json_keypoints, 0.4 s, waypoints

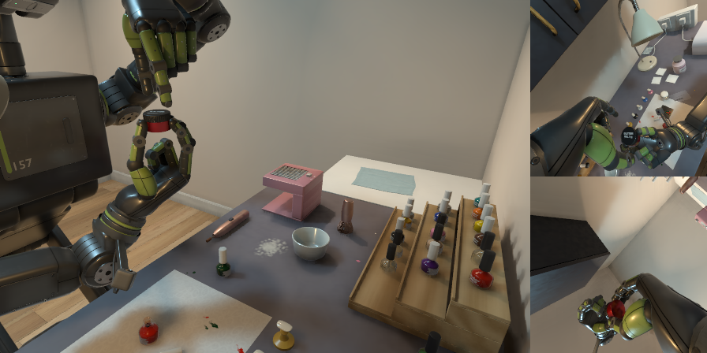R 446 -1 306, 1 0 100, 42 91 0, 24, tips 14 26 124, 24 64 125, 6 66 125, -10 43 55, -22 42 50. L 448 -2 357, 0 3 -100, -90 44 2, 49, tips 15 -4 124, 15 -92 125, 6 -43 74, -10 -40 66, -22 -39 59. Camera 803 -304 417, -48 79 -38, 85 52 2
{"right": {"points": [444.8, -0.6, 186.4, 437.0, -20.9, 306.5, 455.7, 19.1, 306.4], "thumb": [14.2, 26.0, 124.0], "index": [24.3, 64.3, 124.9], "middle": [6.3, 66.1, 125.3], "ring": [-10.4, 43.3, 55.2], "little": [-22.4, 41.7, 50.3]}, "left": {"points": [448.4, -6.0, 476.7, 417.0, 13.2, 357.4, 479.1, -17.2, 356.2], "thumb": [14.8, -3.7, 124.2], "index": [14.8, -92.5, 125.3], "middle": [6.0, -43.4, 74.2], "ring": [-10.3, -40.0, 66.1], "little": [-21.6, -39.3, 59.1]}}

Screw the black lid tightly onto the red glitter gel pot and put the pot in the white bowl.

{"right": {"points": [444.8, -0.5, 185.9, 440.4, -13.9, 305.9, 452.6, 12.2, 305.8], "thumb": [21.2, 65.0, 107.0], "index": [21.0, 44.8, 117.1], "middle": [5.4, 46.0, 115.5], "ring": [-10.8, 42.8, 55.6], "little": [-21.8, 41.6, 50.8]}, "left": {"points": [446.8, -7.0, 470.7, 423.1, 8.3, 351.3, 469.4, -14.4, 350.4], "thumb": [14.8, -15.0, 124.3], "index": [14.9, -80.9, 125.6], "middle": [6.0, -44.0, 73.9], "ring": [-10.4, -40.9, 64.5], "little": [-21.3, -39.3, 59.1]}}
